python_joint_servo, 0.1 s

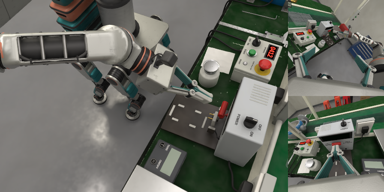R joints -46 93 40 128 -147 38 46, 600 -405 164, 79 22 -57, 21 -97 -7, 0. L joints 78 38 -48 143 -129 77 39, 405 -14 353, 29 -84 -46, -75 -50 44, 144. Torso joints 219. Camera 667 -760 731, -31 43 -85, 87 49 -7
right.servo_j([-0.797, 1.622, 0.700, 2.227, -2.563, 0.658, 0.804])
right.gripper.move(0.000)
left.servo_j([1.368, 0.657, -0.842, 2.501, -2.247, 1.348, 0.682])
left.gripper.move(0.144)
torso.move(0.219)

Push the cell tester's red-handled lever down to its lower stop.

right.servo_j([-0.859, 1.777, 0.714, 2.125, -2.616, 0.582, 0.984])
